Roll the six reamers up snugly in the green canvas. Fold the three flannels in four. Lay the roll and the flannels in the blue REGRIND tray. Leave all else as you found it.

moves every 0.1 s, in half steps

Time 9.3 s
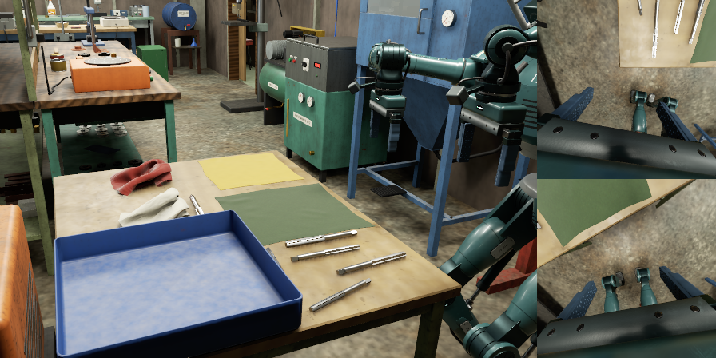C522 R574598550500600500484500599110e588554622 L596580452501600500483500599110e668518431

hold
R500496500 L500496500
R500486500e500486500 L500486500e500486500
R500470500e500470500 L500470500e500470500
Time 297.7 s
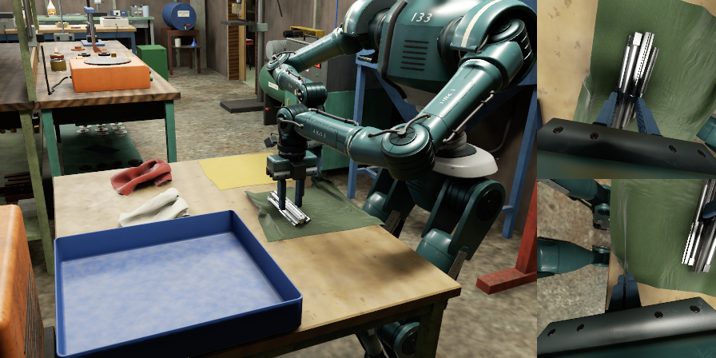C522 R533624558507598484427494432002e512566640 L516629515500600500592500539037e564574459

hold
hold
hold
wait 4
L499500503
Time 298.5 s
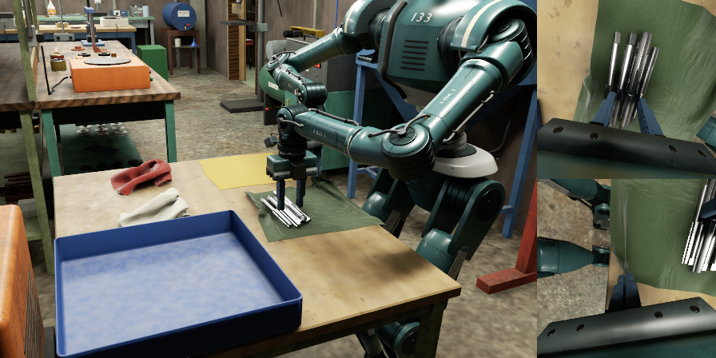C522 R533624558507598484427494432002e512566640 L516629515500600500592500539038e564574459

L498500505
L497500508
L496500511
L494500514
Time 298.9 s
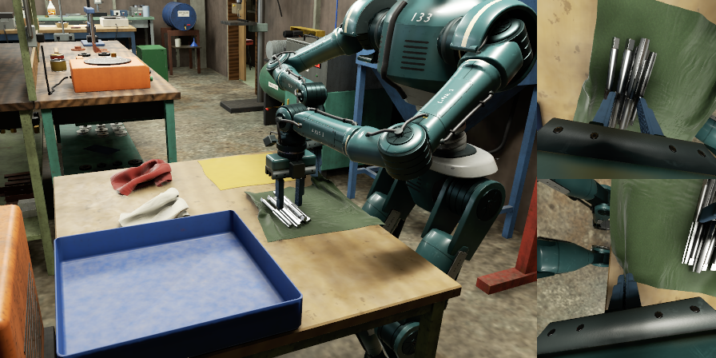C522 R533624558507598484427494432002e512566640 L515629517500600500592500539038e564574461

L494498514
L493498513
L494500510
L494500505
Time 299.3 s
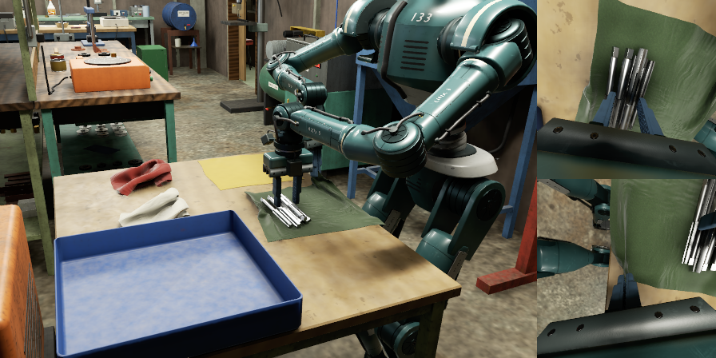C522 R533624558507598484427494432002e512566640 L513629520500600500592500539038e562574463

L494500501
L495500498
L495500498
L495500498
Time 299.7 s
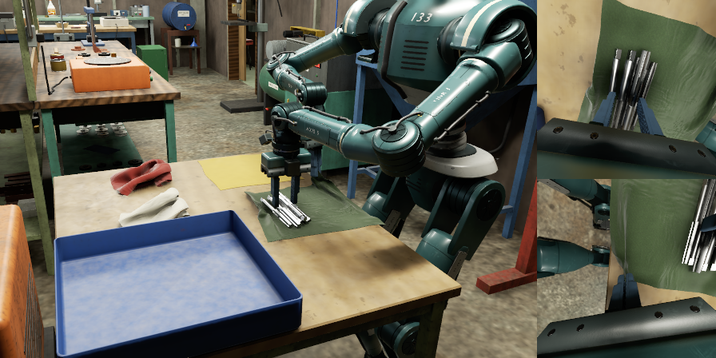C522 R533624558507598484427494432002e512566640 L512629519500600500592500539038e561573464

L495500498
L494500496
L494500496
hold
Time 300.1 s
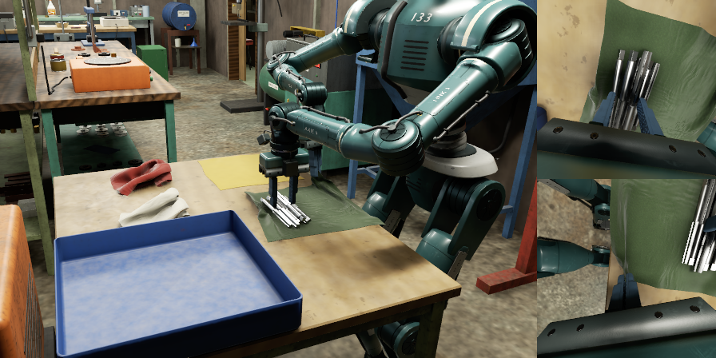C522 R533624558507598484427494432002e512566640 L511629519500600500592499539039e561573464

L497500499
hold
hold
hold
hold
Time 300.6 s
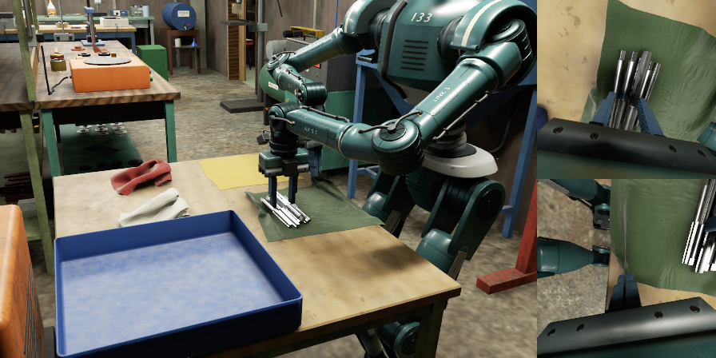C522 R533624558507598484427494432002e512566640 L511629519500600500592500539039e561573464

hold
L497500499
hold
L497500499
L497500499
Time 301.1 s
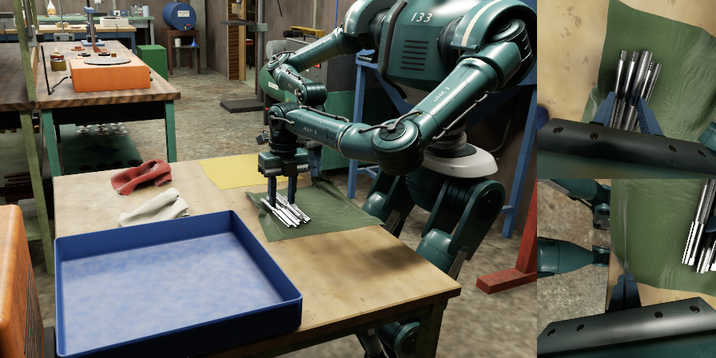C522 R533624558507598484427494432002e512566640 L511629519500600500592500539038e561573464

L496500497
hold
L497500499
L497500499
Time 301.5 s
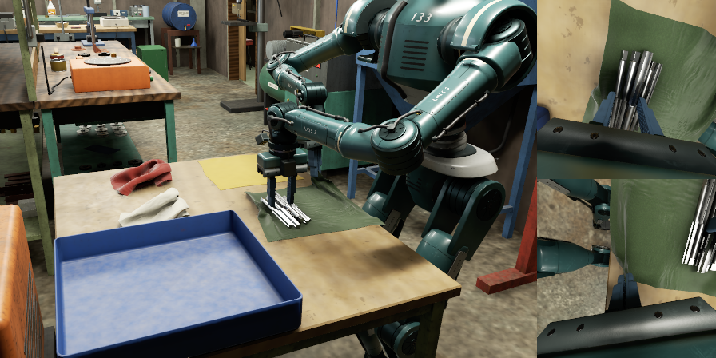C522 R533624558507598484427494432002e512566640 L510629518500600500592500539038e561573464

L497500499
L497500499
L497500499
hold
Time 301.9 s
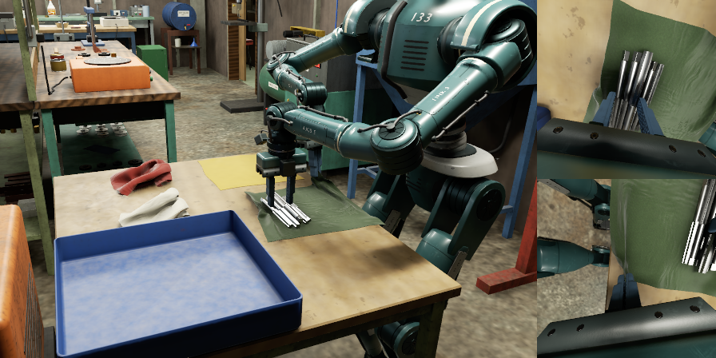C522 R533624558507598484427494432002e512566640 L509629518500600500592500539039e560573464

hold
hold
hold
L497500499
hold
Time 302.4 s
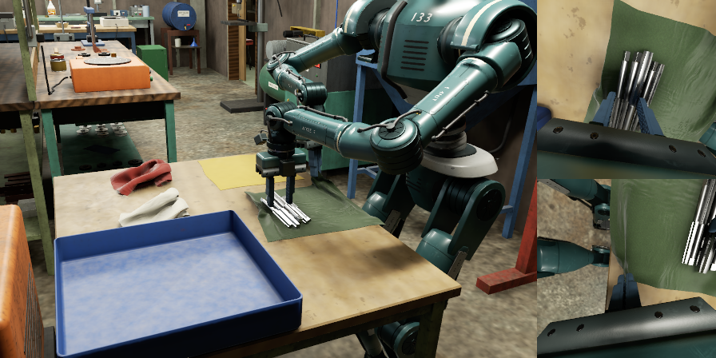C522 R533624558507598484427494432002e512566640 L509629518500600500592500539039e560573464

hold
hold
hold
L498500501498500501540
L497500504498500501540
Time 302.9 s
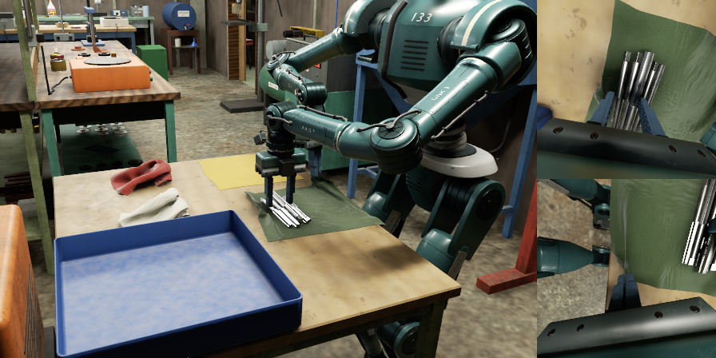C522 R533624558507598484427494432002e512566640 L509628518500600500592500539047e560572465

L496498506500500500537
L496498509
L494498510
L494502510
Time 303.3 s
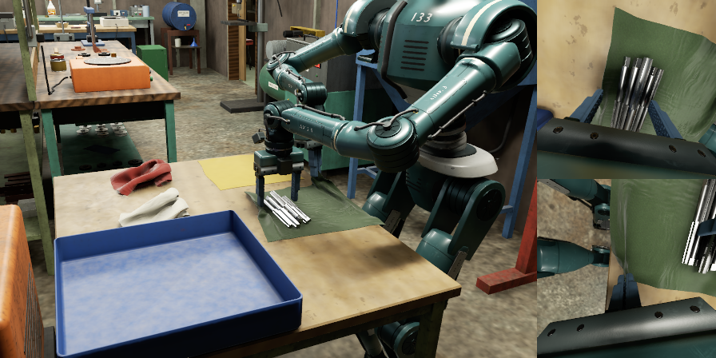C522 R533624558507598484427494432002e512566640 L508628520500600500592500539080e559572466

L494504510
L496506509
L496504506
L497502504
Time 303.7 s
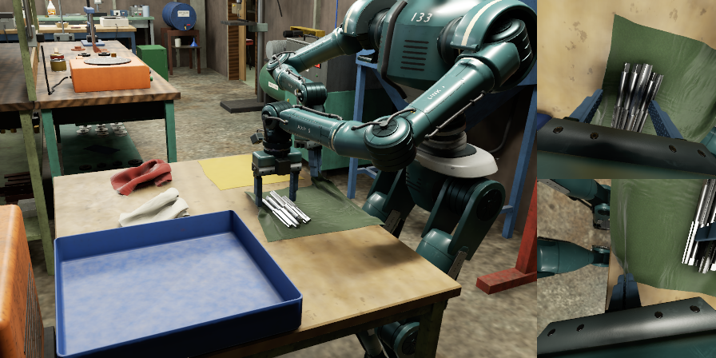C522 R533624558507598484427494432002e512566640 L507629522500600500592500539080e558572468

hold
hold
L500500500
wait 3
L500502500
hold
L500504500
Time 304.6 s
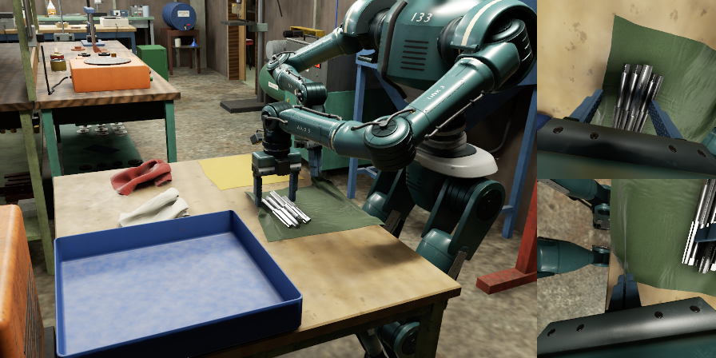C522 R533624558507598484427494432002e512566640 L507629522500600500592500539080e558573468

hold
L500504500
L500504500
L500504500
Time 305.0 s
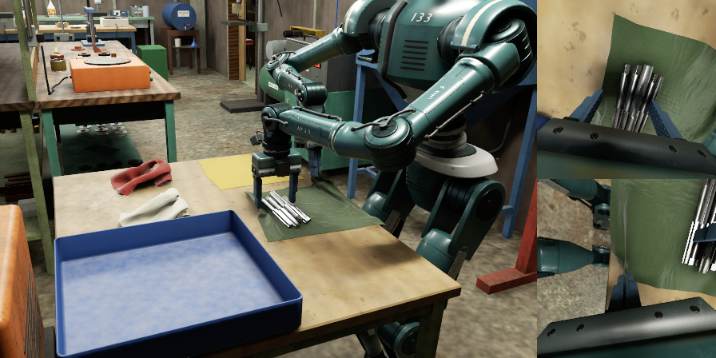C522 R533624558507598484427494432002e512566640 L507630522500600500592500539080e558573469

L500504500
hold
L500504500
hold
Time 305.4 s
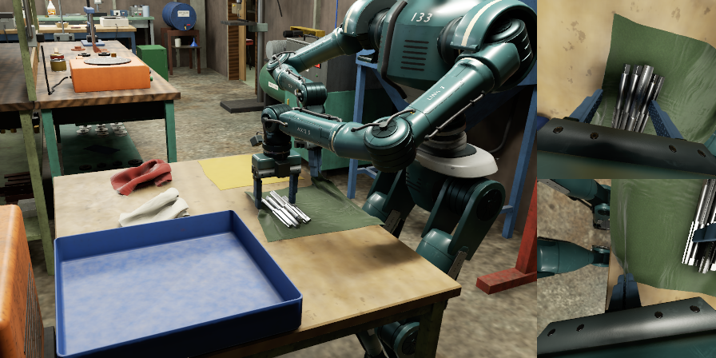C522 R533624558507598484427494432002e512566640 L507631522500600500592500539080e558573469

L501504502
L500500500
hold
hold
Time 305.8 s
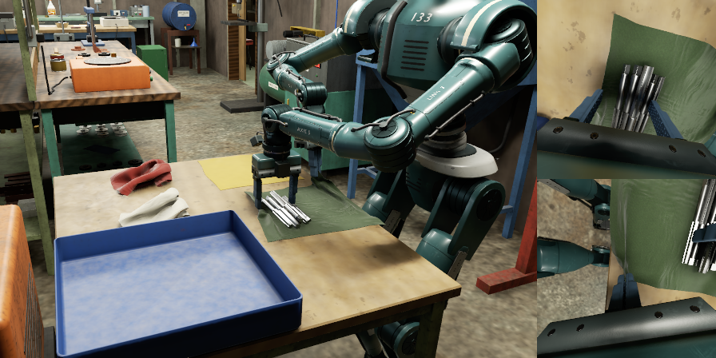C522 R533624558507598484427494432002e512566640 L506631522500600500592500539080e558573469

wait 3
L503500501
L504500503
L506502504
L508502503
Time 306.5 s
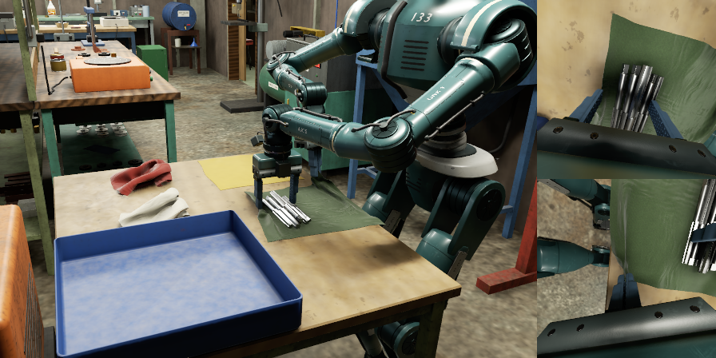C522 R533624558507598484427494432002e512566640 L507631522500600500592500539080e559573469

L508500503
L508500503
L508500503
L508502503
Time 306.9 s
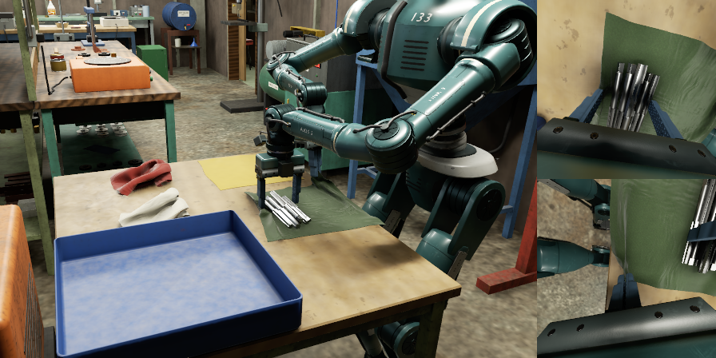C522 R533624558507598484427494432002e512566640 L509631523500600500592500539080e559574468

L506502504
L506500504
L506500504
L505502502
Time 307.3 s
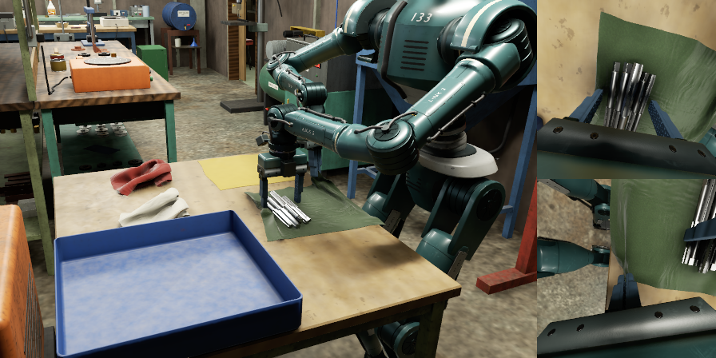C522 R533624558507598484427494432002e512566640 L510631523500600500592500539080e560574468

hold
hold
L500500500
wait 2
L500496500
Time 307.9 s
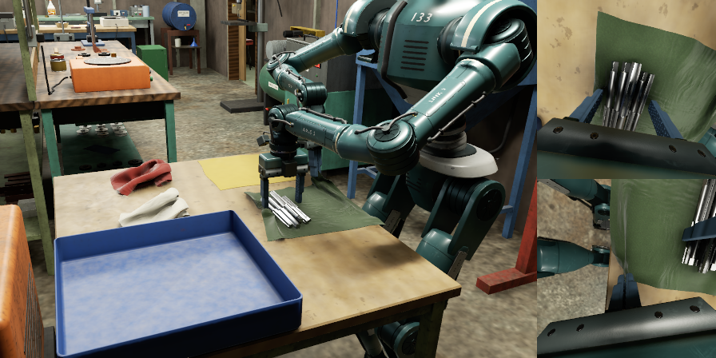C522 R533624558507598484427494432002e512566640 L511631523500600500592500539080e560574468

L500492500
L500484500
L503478501
L510478502
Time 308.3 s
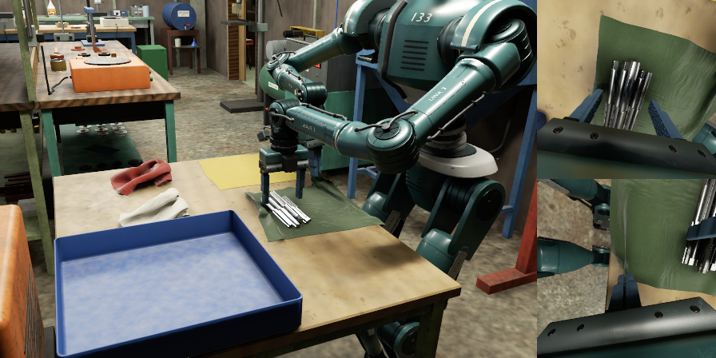C522 R533624558507598484427494432002e512566640 L511627524500600500592500539080e559573467

L516484501
L524492504
L530498505
L535502507
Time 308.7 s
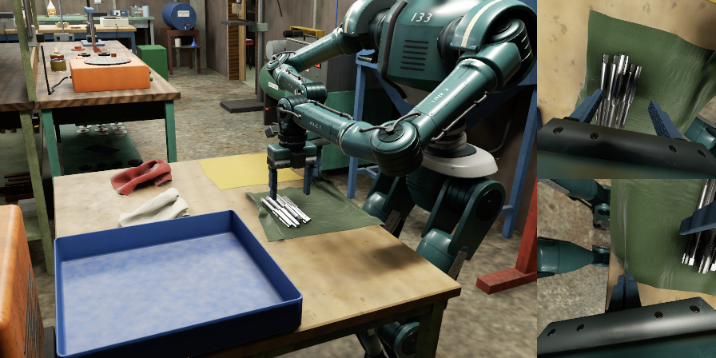C522 R533624558507598484427494432002e512566640 L516626524500600500592500539080e561574466

L534502505
L524502504
L514502502
hold
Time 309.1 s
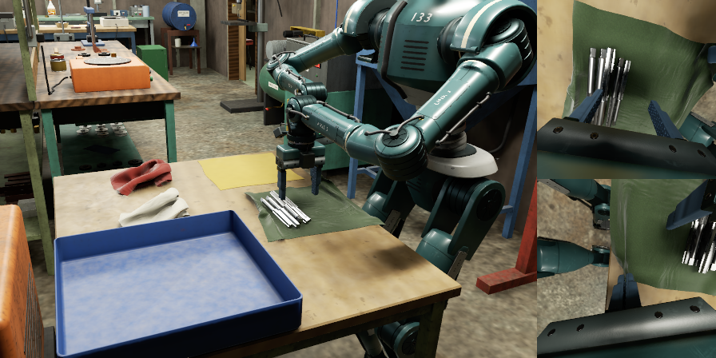C522 R533624558507598484427494432002e512566640 L521626525500600500592500539080e563575464

L503500501
hold
hold
L495500498501500502528
L487500497
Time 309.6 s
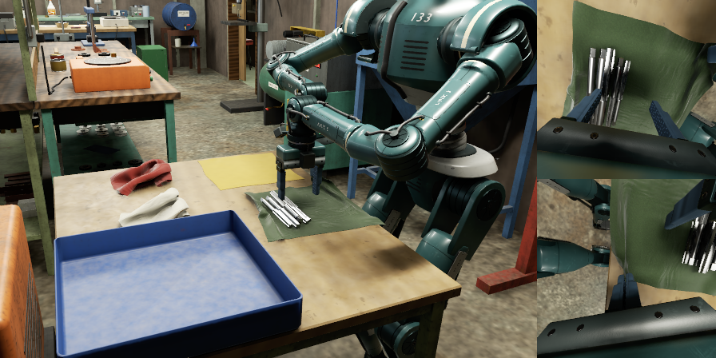C522 R533624558507598484427494432002e512566640 L521626525500600500592500539084e563576464

L473498496500500500500
L463498494
L458498492
L455498491
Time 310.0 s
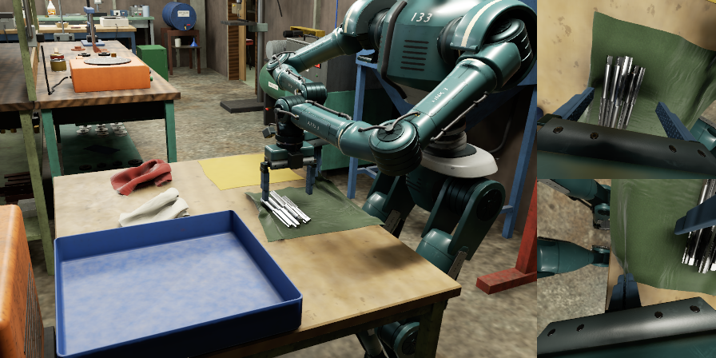C522 R533624558507598484427494432002e512566640 L514626524500600500592500539108e560574466

L457500490
L459504489
L464506491
L472510494
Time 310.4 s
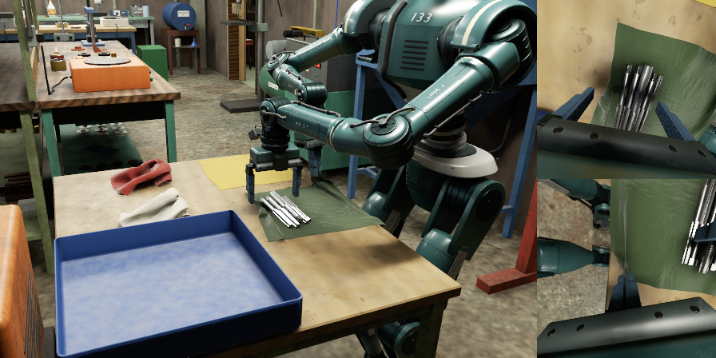C522 R533624558507598484427494432002e512566640 L505627521500600500592500539108e557572469

L484514495
L495516498
L500512500
L501508502
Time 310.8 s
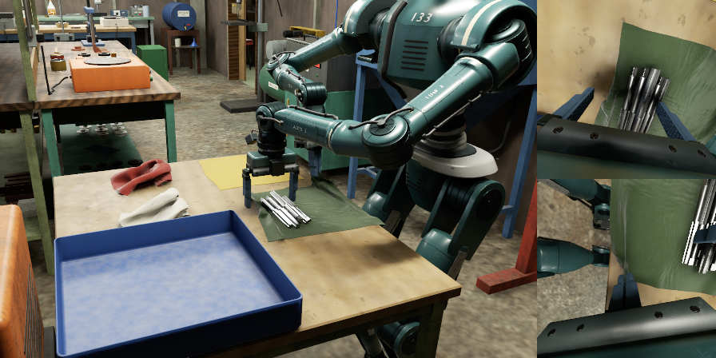C522 R533624558507598484427494432002e512566640 L503629521500600500592500539108e557572470

hold
hold
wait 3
L499502498
hold
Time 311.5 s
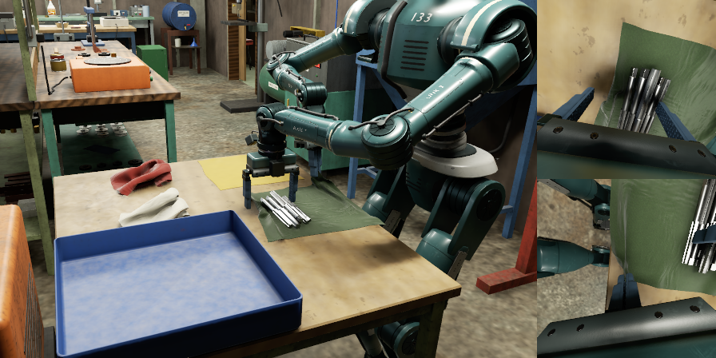C522 R533624558507598484427494432002e512566640 L503630521500600500592500539108e557572470

L500504500
L500504500
L500504500
L500504500
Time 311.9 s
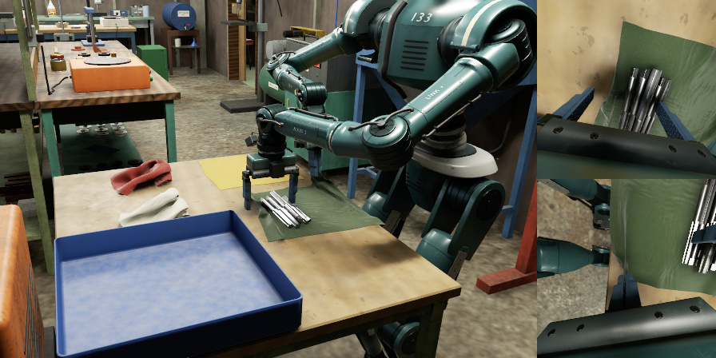C522 R533624558507598484427494432002e512566640 L503631521500600500592500539108e557573470

L502504499
L502504499
L500504500
L500500500
hold
